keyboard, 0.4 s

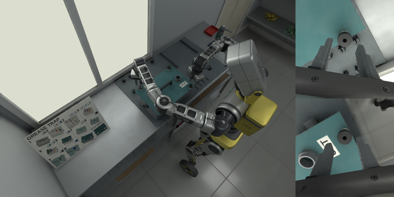R 319 992 720, 0 100 0, 44 0 -90, 42. L -39 993 707, 0 100 0, -100 0 9, 42. Base. Camera 1219, 1 86 51, 100 -1 0

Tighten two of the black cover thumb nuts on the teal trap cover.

R> f10 L> f10 w1
